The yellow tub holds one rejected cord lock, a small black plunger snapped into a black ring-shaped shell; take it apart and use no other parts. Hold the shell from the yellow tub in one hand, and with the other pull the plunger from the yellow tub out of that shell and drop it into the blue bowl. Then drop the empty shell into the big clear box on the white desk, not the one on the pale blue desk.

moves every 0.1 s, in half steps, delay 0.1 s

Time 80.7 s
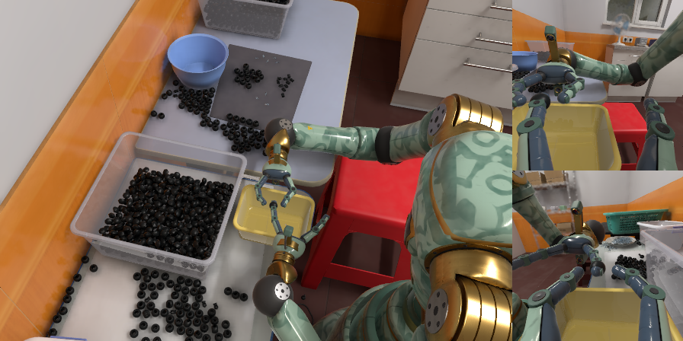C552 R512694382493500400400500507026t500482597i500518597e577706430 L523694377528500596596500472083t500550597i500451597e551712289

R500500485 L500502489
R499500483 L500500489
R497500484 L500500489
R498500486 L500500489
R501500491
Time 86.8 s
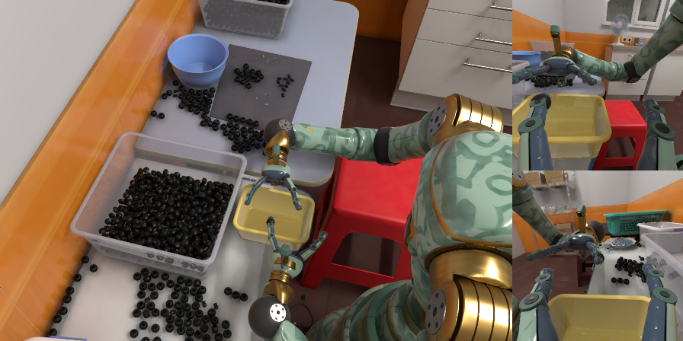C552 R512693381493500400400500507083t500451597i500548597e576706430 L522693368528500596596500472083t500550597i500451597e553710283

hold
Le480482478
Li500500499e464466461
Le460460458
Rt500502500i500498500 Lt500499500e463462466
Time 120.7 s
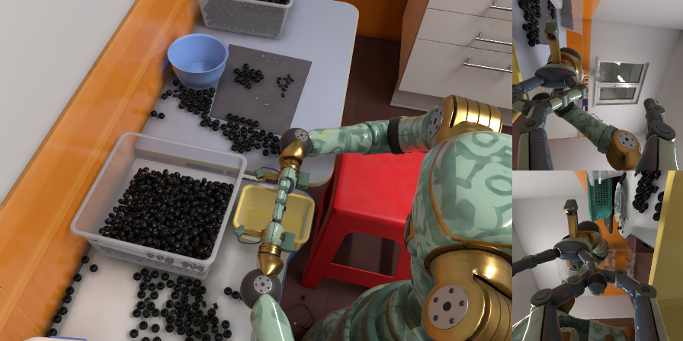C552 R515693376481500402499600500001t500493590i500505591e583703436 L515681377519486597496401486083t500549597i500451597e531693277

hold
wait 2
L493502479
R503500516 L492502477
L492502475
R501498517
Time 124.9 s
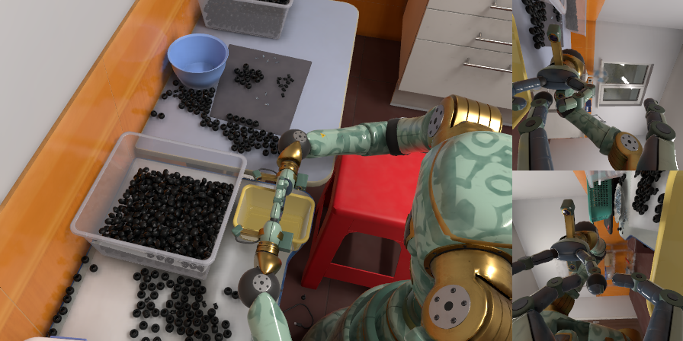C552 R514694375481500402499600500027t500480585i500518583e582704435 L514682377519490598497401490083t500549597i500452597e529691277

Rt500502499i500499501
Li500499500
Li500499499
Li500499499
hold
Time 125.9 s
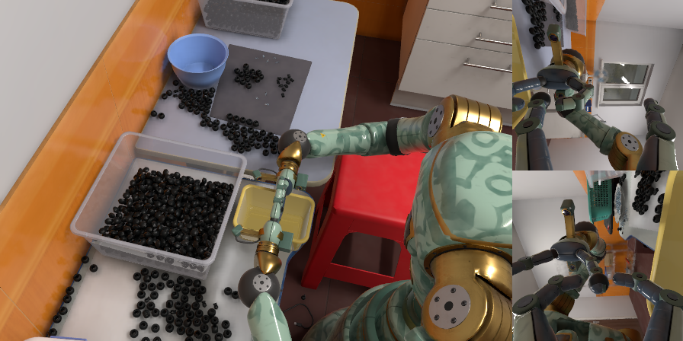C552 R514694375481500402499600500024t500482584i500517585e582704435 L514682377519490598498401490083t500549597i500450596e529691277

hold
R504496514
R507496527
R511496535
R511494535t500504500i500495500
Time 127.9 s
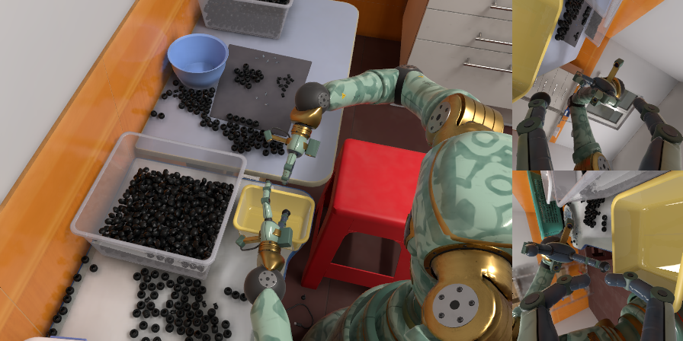C552 R516689389471554421510584554011t500489584i500511585e582681453 L512687379510500599456410504078t500539596i500450597e525685275

R503490501527506497500 L501508502493494479500t500475499i500544500
R503492501526504495500 L501508502493494479500t500476497i500541495
R501492502526504495500 L499506503492494477500
R501492502526506495500 L499506503492494477500t500495499i500512497
R503492501527506497500 L498506501495494478500t500500501i500501501
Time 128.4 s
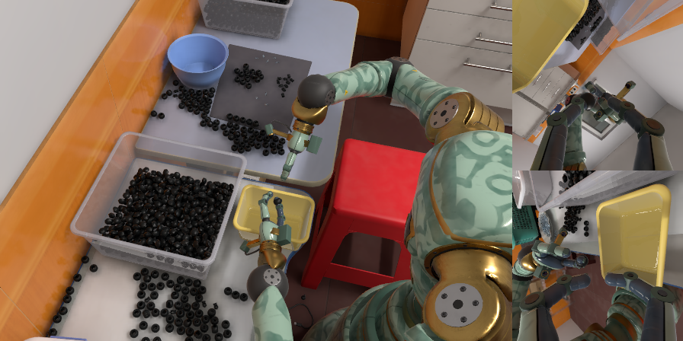C552 R516688390470573438516568572012t500489584i500511585e575677454 L512689380506505600438422508005t500513595i500497597e523682276

R503492501527504497500 L501506502495494478500i500497502
R503492501526504495500 L501508502493494479500i500498501
R501492502526504495500 L499508503493494479500i500499500
R501492502526504495500 L499506503495492478500i500501500
R502492499526504495500 L499506503494492476500
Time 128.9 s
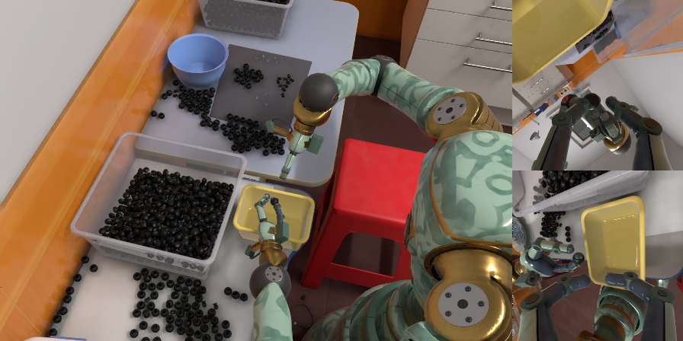C552 R516686391471585457521550584012t500489584i500511585e566675452 L511691381502510600424435508004t500513596i500498597e520678276

R501494497526504495500 L499506503495494478500
R498504490520504496500 L499506503495494478500
R495514483514502496500 L501506502495492478500
R495516483 L501506502495492478500
R496514485 L499508503495492478500
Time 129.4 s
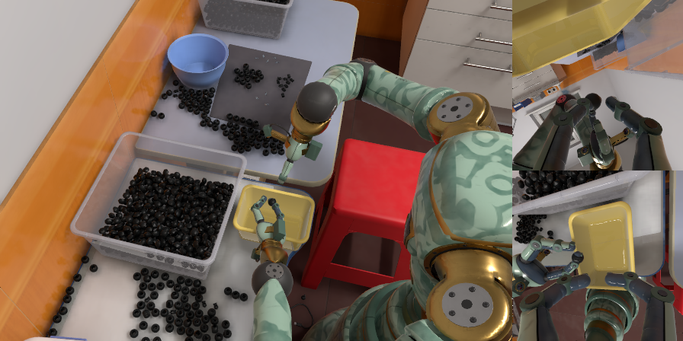C552 R515687390473594478526529592012t500489584i500511585e556675447 L510694382497515599411455504003t500513596i500499597e518674277

R496512486 L500510504495492478500
R496512486 L499510503496492480500
R496512486 L501510502498494486500
R496512486 L501512502499496492500
R496512486 L502512499
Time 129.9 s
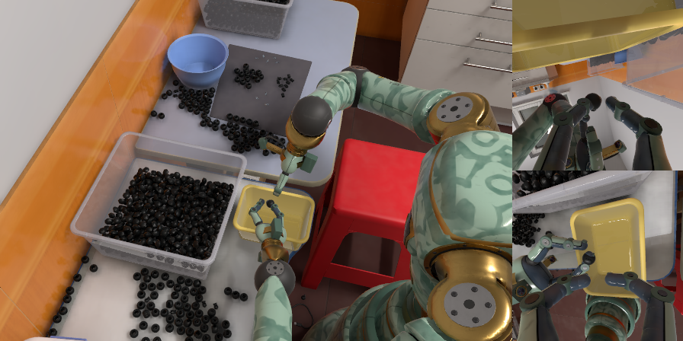C552 R514691387474594479526528592012t500489584i500511585e554677445 L509696382494519598404472499003t500513596i500499597e516673279

R495510489 L502510499
L502504499500500500500
R501500497
hold
hold
hold
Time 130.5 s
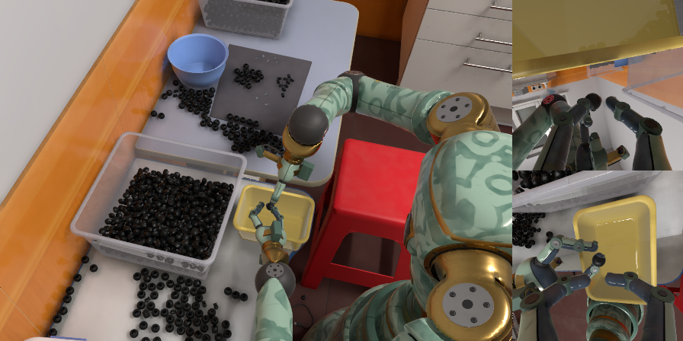C552 R513693384474594479526528592012t500489584i500511585e552679443 L509699382493520598404473499003t500513596i500499597e517675279

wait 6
Lt500493497i500510495
Lt500491496i500512493
hold
Li500507496
Li500505497
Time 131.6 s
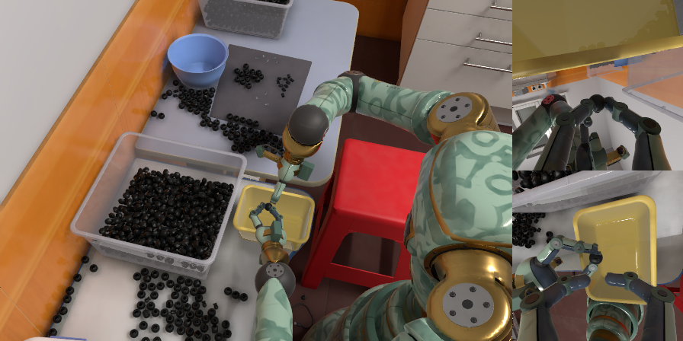C552 R513693384474594479526528592012t500489584i500511585e552679443 L509699382493520598404473499000t500510595i500503595e517675279

Li500505498
hold
hold
Li500507496
Lt500495498
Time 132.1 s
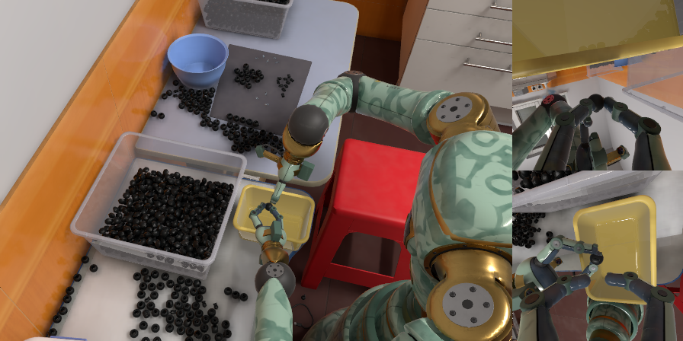C552 R513693384474594479526528592012t500489584i500511585e552679443 L509699382493520598404473499000t500510595i500502596e517675279

hold
Li500506497
Lt500494497
hold
hold
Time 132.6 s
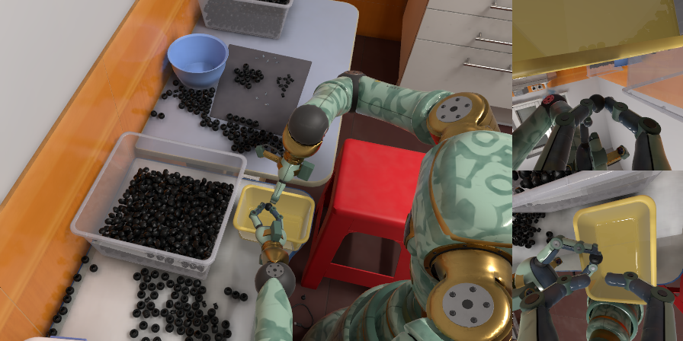C552 R513693384474594479526528592012t500489584i500511585e552679443 L509699382493520598404473499000t500510595i500503595e517675279

R499504498497514497500
R497506497493528494500
R497508497491534493500
R495508498491532493500
R495510498493524494500
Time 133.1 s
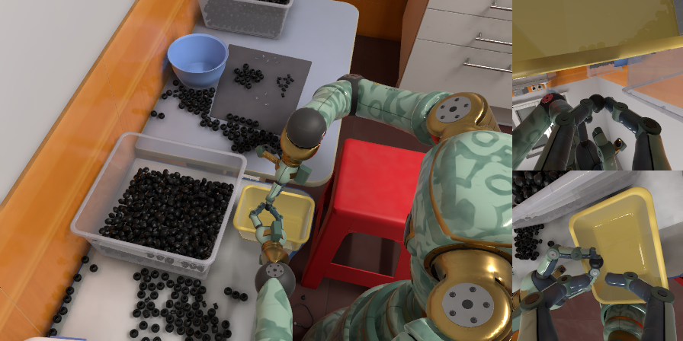C552 R512695384473594479544531584012t500489584i500511585e552680442 L509699382493520598404473499000t500510595i500502595e517675279

R497512497497514497500
R498508496
R501502497
hold
hold
R502502499
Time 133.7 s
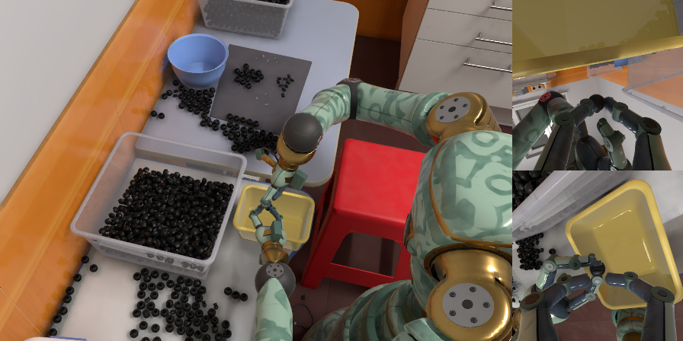C552 R511697383473594479552532579012t500489584i500511585e552682441 L509699382493520598404473499000t500510595i500502595e517675279

R500504500
R500504500
Li500505498
R502500499
hold
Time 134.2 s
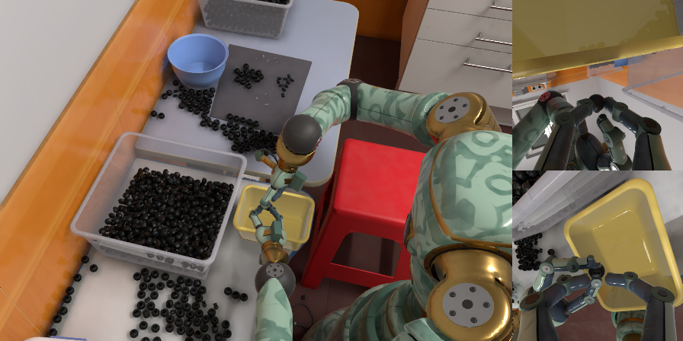C552 R510698383474594479552532579012t500489584i500511585e553682441 L509699382493520598404473499000t500510595i500502595e517675279

Li500507497
Li500507496
Rt500505500i500495500
hold
Rt500505500i500495500 Li500506497
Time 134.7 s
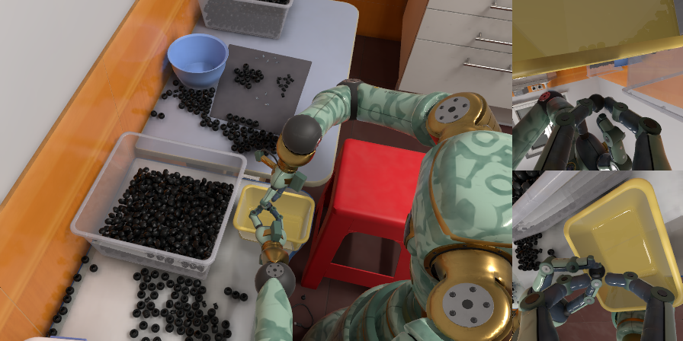C552 R510698383474594479552532579010t500490584i500510585e553682441 L509699382493520598404473499000t500510595i500502595e517675279

Rt500504500i500495500 Li500505498
Rt500503500i500495500
Rt500503500
Rt500502498i500495497 Li500506497
Rt500508493i500487489
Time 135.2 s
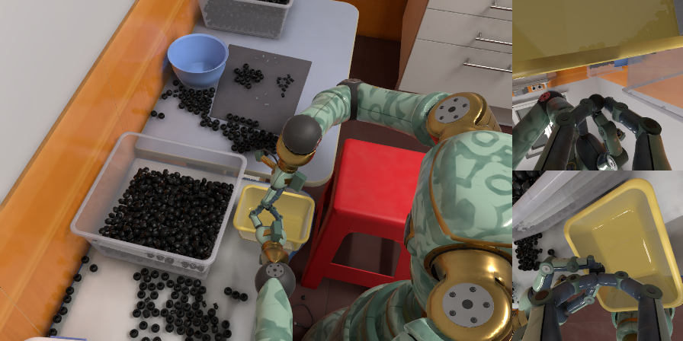C552 R510698383474594479552532579000t500496584i500504585e553682441 L509699382493520598404473499000t500510595i500502596e517675279

Rt500512488i500481481
Rt500513488i500480481
hold
hold
Rt500511490i500483484
Rt500504495i500492492
Rt500495500i500504499
Rt500491501i500510501
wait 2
Ri500502500
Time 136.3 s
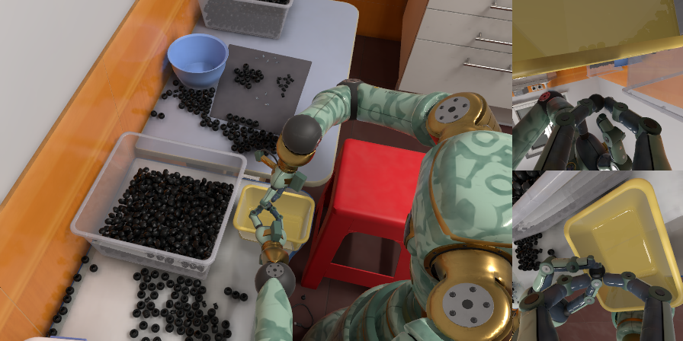C552 R510698383474594479552532579009t500489584i500509584e553682441 L509699382493520598404473499000t500510595i500502596e517675279

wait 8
R501500497
R499502498
R500502500
R502502499
hold
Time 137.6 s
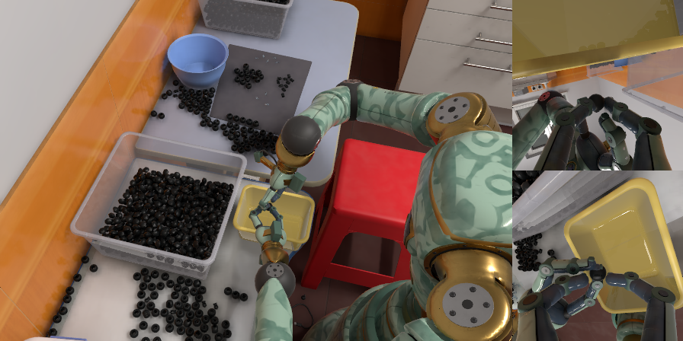C552 R510698383474594479552532579013t500487585i500512585e553683441 L509699382493520598404473499000t500510595i500502596e517675279

hold
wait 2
Rt500506500i500495500
R503496501
Ri500495500
R502498499t500500499i500499500 Li500507496
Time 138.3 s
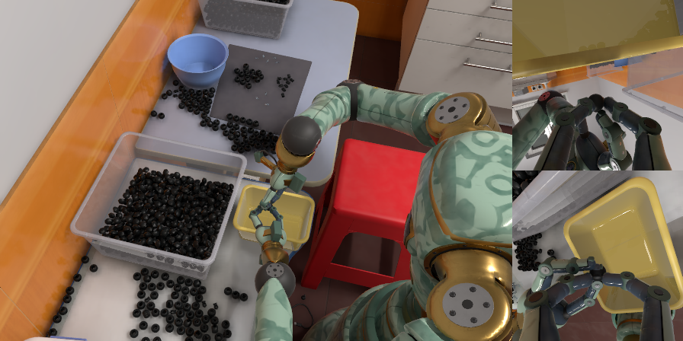C552 R510698383474594479552532579006t500491585i500508585e553683441 L509699382493520598404473499000t500510595i500502596e517675279

Rt500502497i500495497
hold
Rt500504498i500495497 Li500506497
Ri500494497
Rt500505498i500493496
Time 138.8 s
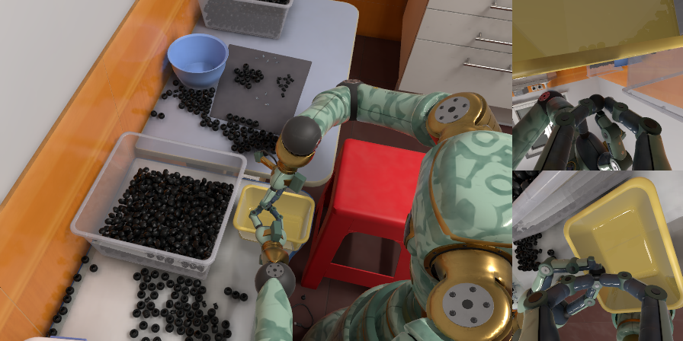C552 R510698383474594479552532579004t500492584i500506584e553683441 L509699382493520598404473499000t500510595i500502595e517675279

Rt500506497i500491495
Rt500506496i500490494
Rt500507496i500489493
hold
Rt500508494i500487491
hold
R503498501t500510493i500486489
hold
R503496501t500511492i500484488
hold
Rt500512491i500483486
R502498499t500512490i500482484
hold
Rt500513489i500481483
Rt500514488i500481481
R503496501i500480481
Rt500514487i500480480
R503494501t500515487i500479479 L502500499
Rt500515486i500479478
Rt500517484i500477475
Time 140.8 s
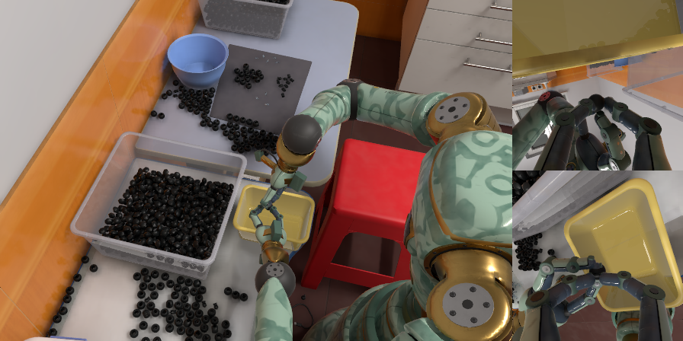C552 R510698383474594479552532579003t500493585i500506585e553682441 L509699383493519598404473499000t500510595i500502596e517675279

hold
Rt500518482i500476473
hold
Rt500518481i500476471
Rt500518480i500475470
R503494501t500519479i500475468
hold
hold
hold
R503494501
hold
R504492500
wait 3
R503492501
hold
R504490500 Li500505497
Rt500519476i500476466
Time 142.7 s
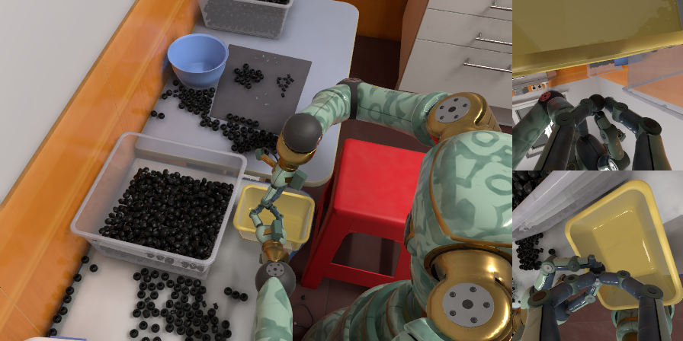C552 R510697383474594479552532579002t500493587i500506587e552682441 L510698383493519598404473499000t500510595i500502595e517675279

Rt500517482i500477473 Lt500487495i500515488
R503498501 Lt500468479i500525468
Lt500467476i500524470
Rt500516484i500478475 Li500524470
Rt500514486i500479479 Lt500471476
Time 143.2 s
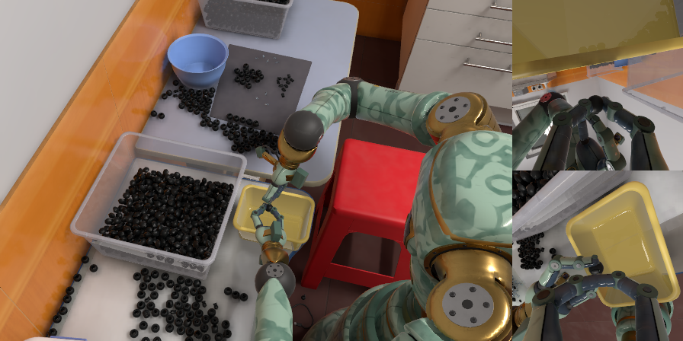C552 R511696384473594479552532579000t500498584i500502584e552681441 L509699382493520598404473499000t500505595i500501593e517675279

Li500527471
Rt500514485i500479477
Rt500512487i500482481
Rt500509491i500486487
Rt500505495i500491493
R503496501t500502496i500495495 Lt500473477i500527472
R506488513t500497498i500501498 Lt500487493i500516491
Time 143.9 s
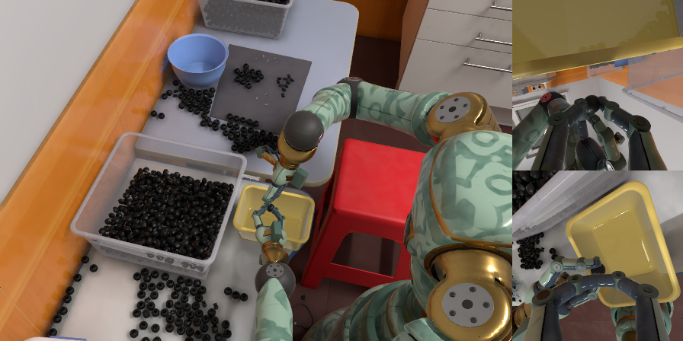C552 R511696384474594479552532579000t500497584i500502584e552681441 L509699382493520598404473499000t500503595i500499593e517675279

R508480525t500488501i500512501 L502498499499500503500t500521506i500480508
R512474534500498500500t500483501i500519502 L503492497497504514500t500543502i500457505
R512474534500492500500t500486501i500516502 L506488493497510528500t500542500i500448500
R510480524503480503500t500493500 L509486492495514539500t500528495i500454490
R506488515505468507500t500499500i500503500 L509484490496516545500i500469487
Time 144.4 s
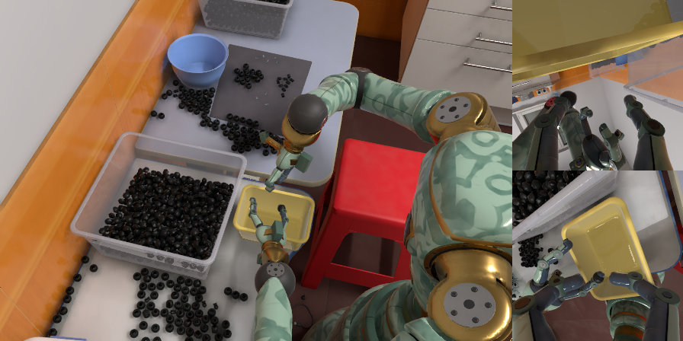C552 R513691390474594479550532580025t500481584i500517585e556678446 L510698382494521598407464502062t500539600i500466601e516673279

R505494507505462507500t500501500 L507482491495516548500i500482489
R503498501505460507500t500502500i500499500 L509484492494516546500
R502498499505460507500 L509486492496518545500t500501500i500499499
R503498501505460507500i500498500 L509488492496518547500i500504502
R504498500505460507500t500501500 L509490492496518547500i500507505
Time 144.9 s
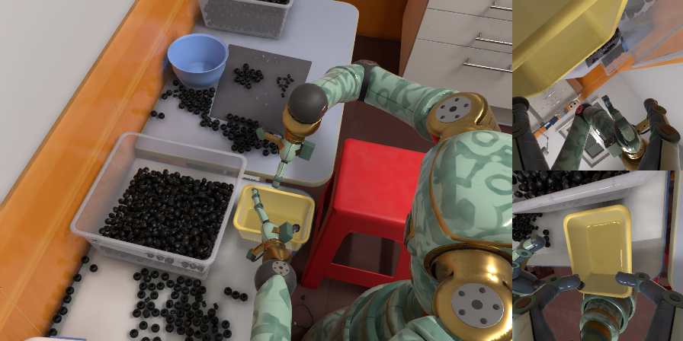C552 R513690392477594475519530593028t500481584i500519585e558676448 L512694380500524597432429518083t500549596i500435587e514664278

R504500498505460507500 L509490492497518545500i500509506
R504500498504460509500t500501500 L510492493497518545500i500509506
R502498499504460509500 L508492494498518546500i500509505
R503498501504462509500 L508494494498520546500i500508504
R503498501503462507500 L510496493498520546500i500507503
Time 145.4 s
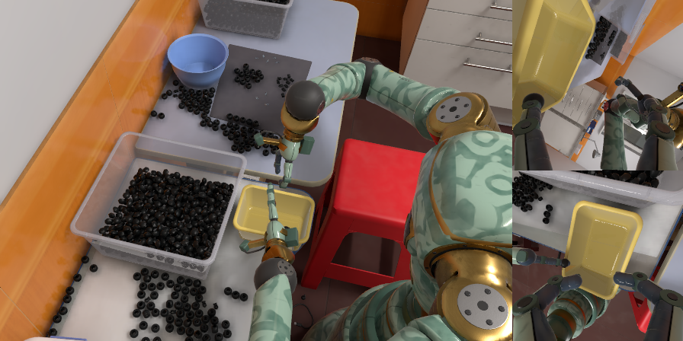C552 R514690392480593470481526595025t500482584i500518585e559675449 L514692378505528596471408528083t500550596i500446595e514659277

R504500500502460510500 L511498495500520546500i500505502
R504500498502460510500 L511498495500520546500
R504498498502462510500 L509500496500522546500
R502498499502462510500 L509502496501522543500
R503500501503460512500 L512504497501522543500i500499500
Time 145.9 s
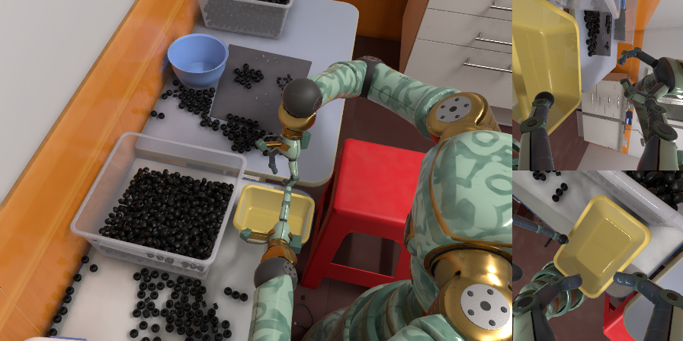C552 R514690392484593466447521582025t500482584i500518585e560674450 L516692376510532594518406530083t500550596i500453598e514656277

R502500499501460513500 L512504497502522545500
R502498499500462511500 L513506499504522544500i500499499
R504498500500462511500 L512508497504522544500i500499499
R504498500501462513500 L512508497504524544500
R503498501501462513500 L513510499504524544500
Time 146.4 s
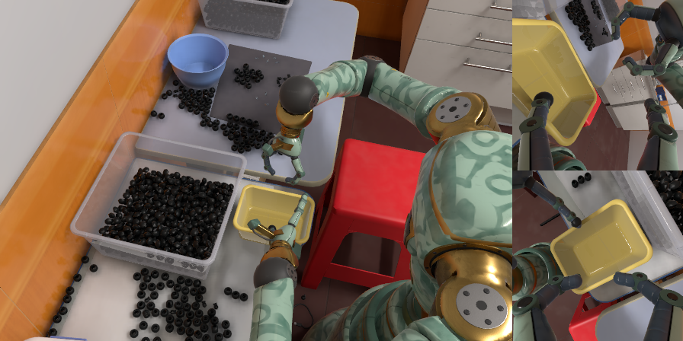C552 R515690392488591461419513557025t500482584i500518585e561674450 L518694376515536592559422521083t500550596i500452597e515660276

R502500499501462513500 L511512500506524543500i500499499
R502500499499462513500 L512512502506524543500e502518504
R504498498499464513500 L513514501505524541500e501516506
R503500497499472509500 L513516501505524541500i500499500e502520506
R499508487500484504500 L512518502507526543500i500499500e502524506
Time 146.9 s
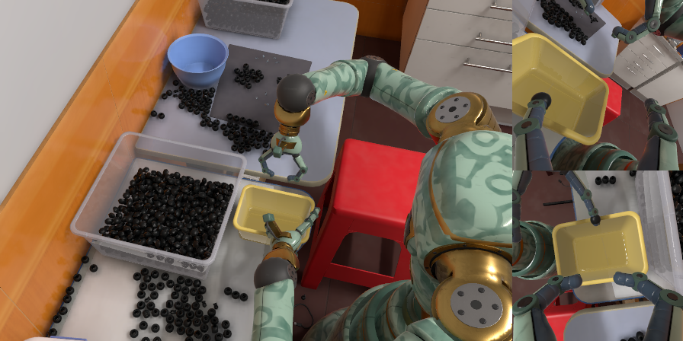C552 R515690392491590457403502526025t500482584i500518585e562675450 L521698376521540590588452501083t500550596i500451596e516666276

R497514477 L512518502507526543500
R497518473 L512520502509526542500
R497518473 L512518502508524540500
R497518473 L509516501505520533500i500500501
R495518474 L507512501504516524500
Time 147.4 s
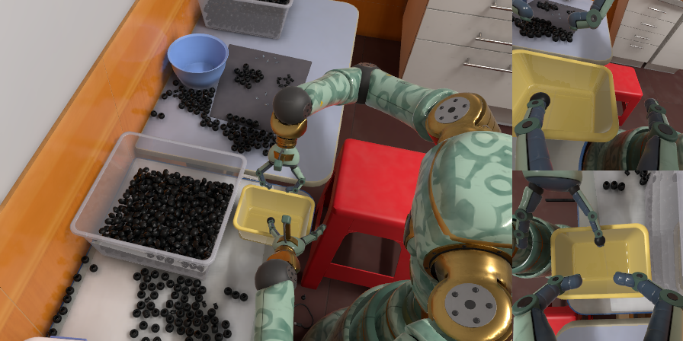C552 R514694387492590457402500519025t500482584i500518585e559678448 L523703376526542587597489477083t500550596i500450596e517671277

R495518474 Li500501501
R499516477 L504500500502502504500
R499516483
R499514487 Li500501500
R500514489
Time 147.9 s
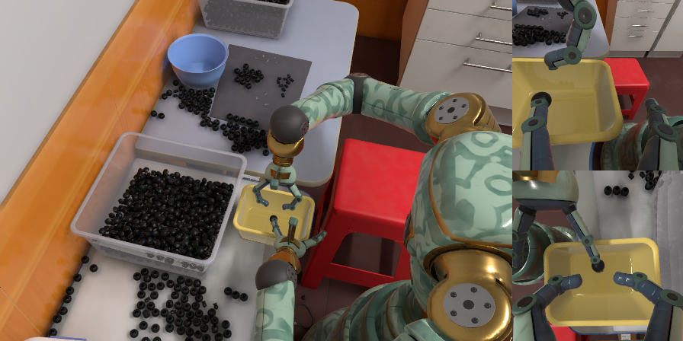C552 R513699381492590457402501519025t500482584i500518585e556681444 L524705376527544586595500470083t500550596i500450597e517673278

R501512493
Li500500499
R502500499
hold
hold
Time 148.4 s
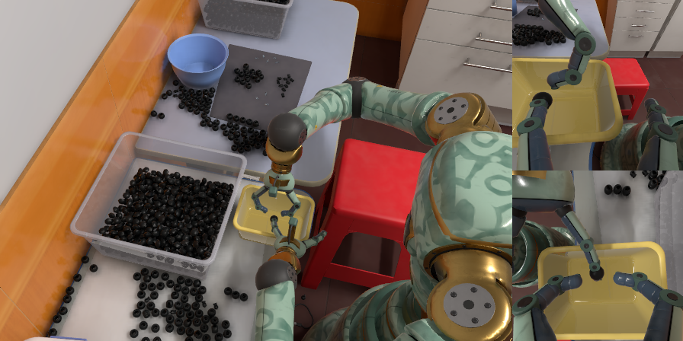C552 R512701380492590457402501519025t500482584i500518585e556683443 L524705376527544586595500470083t500550596i500452597e517673278

Li500499500
R501502497 Li500499500
R502506495 Li500499500
R501510491
R501514491
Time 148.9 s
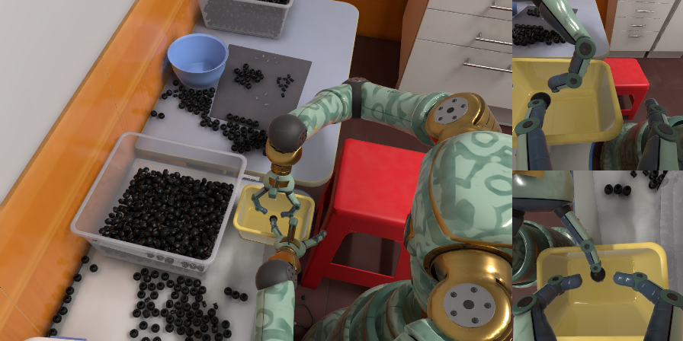C552 R512702379492590457402501519025t500482584i500518585e555683443 L524705376527544586595500470083t500550596i500450596e517673278

R501514491
R502514490
R501512493
R502506495
hold
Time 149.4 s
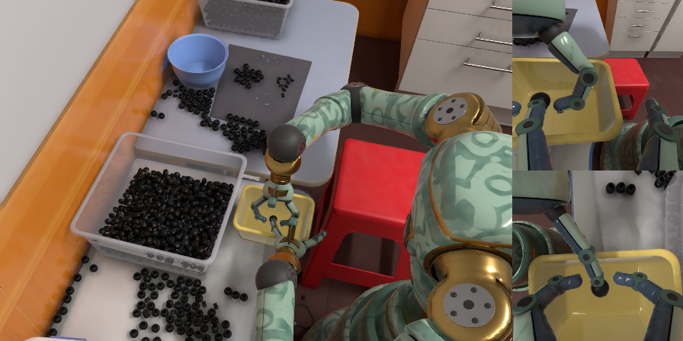C552 R512706377492590457402501519025t500482584i500518585e555685441 L524705376527544586595500470083t500550596i500450596e517673278

Li500501501
Rt500504500i500495499
hold
Ri500495500
Rt500503500i500495500
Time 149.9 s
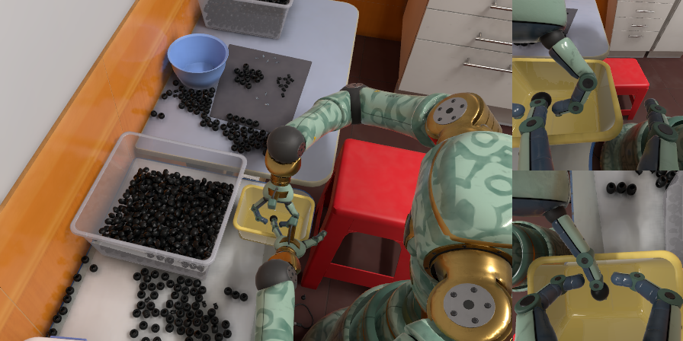C552 R512706377492590457402501519019t500485584i500515585e555685441 L524705376527544586595500470083t500550596i500451597e517673278

Ri500495500
Rt500503500i500495500
Rt500503500i500495500
Rt500504500i500495500
Rt500504500i500495500 Li500500499
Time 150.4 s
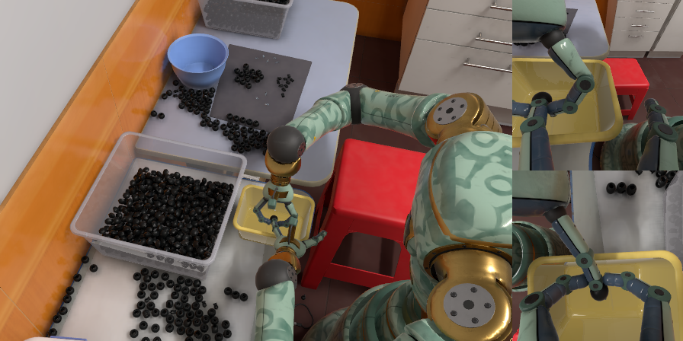C552 R512706377492590457402500519010t500488584i500509585e555685441 L524705376527544586595500470083t500550596i500451597e517673278

Rt500504500i500500499
Rt500505499i500501499
Rt500505499
Rt500505499 Li500499500
Rt500505499
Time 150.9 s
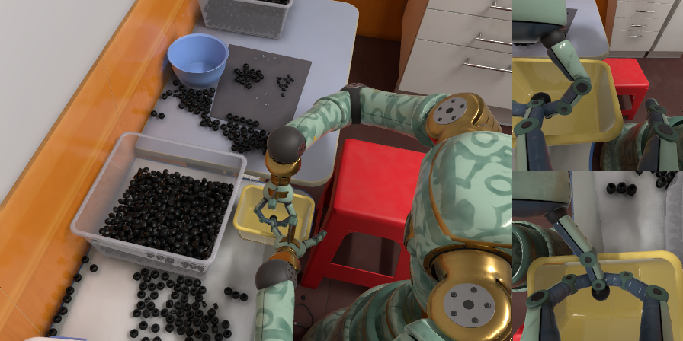C552 R512706376492590457402500519005t500493585i500508585e555685441 L524705376527544586595500470083t500550596i500451596e517673278

R501500502t500504499
Rt500506495i500489494 Li500502501
Rt500512488i500480484
Rt500517481i500476473
Rt500517481i500477473
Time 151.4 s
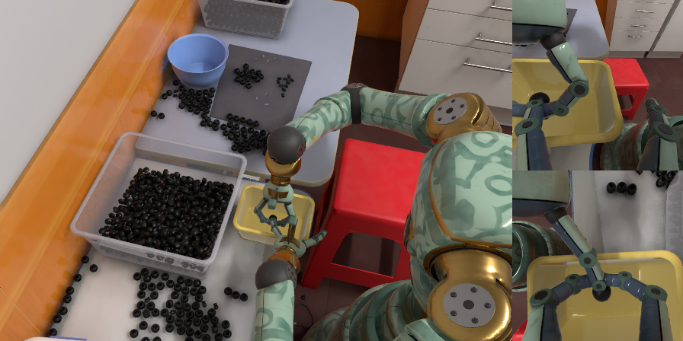C552 R512706377492590457402500519000t500495585i500506584e555685441 L524705376527544586595500470083t500550596i500450596e517673278

Rt500517483i500478476 Li500501501
R501494502
Ri500477475
Rt500517483i500477473
Rt500517482 Li500504502
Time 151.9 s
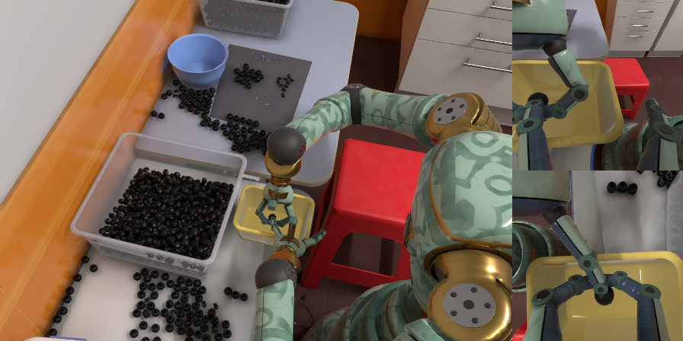C552 R512707376492590457402501519000t500497584i500503584e555686441 L524705377527544586595501470083t500550596i500448596e517673278

Rt500518481i500477471 Li500505502
Rt500517482i500477473
Rt500510489i500484483 Li500506502
Rt500497498i500499496
Rt500490500i500510499 Li500506502
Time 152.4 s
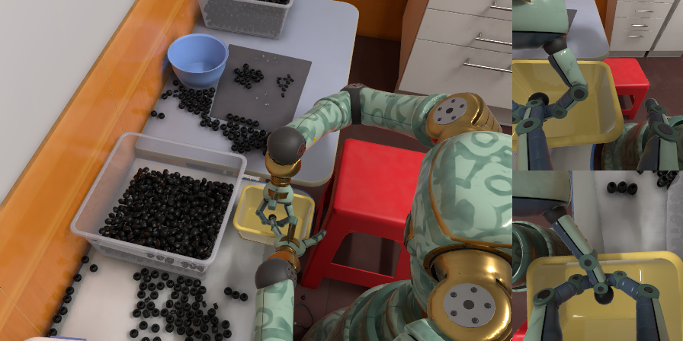C552 R512707376492590457402501519000t500497584i500503585e555685441 L524705376527544586595501470083t500550596i500449596e517673278

Rt500489501i500511500 Li500505502
Rt500492501i500511500
Rt500496500i500505501
Rt500500499i500501500
Li500499500
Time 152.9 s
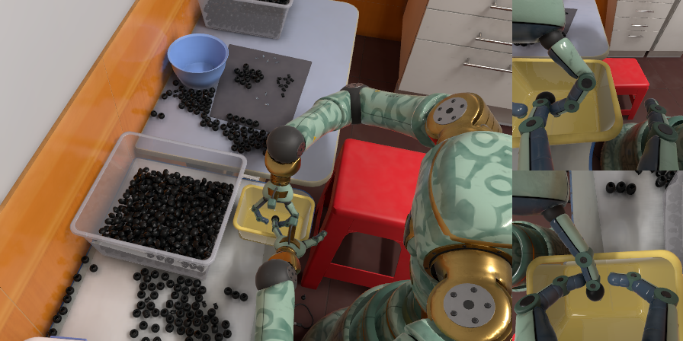C552 R512706377492590457402500519018t500485585i500514585e555685441 L524705376527544586595500470083t500550596i500454598e517673278

Li500498500
Rt500501500
Li500498499
hold
hold
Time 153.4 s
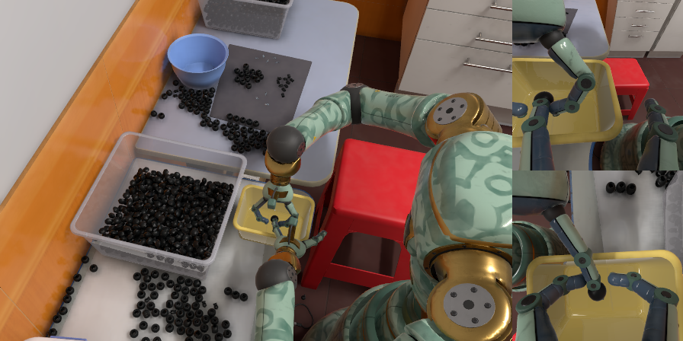C552 R512706377492590457402500519017t500486584i500513585e555685441 L524705376527544586595500470083t500550596i500452598e517673278

Li500499499
R503498501
Li500499500
R503498501
Li500499500
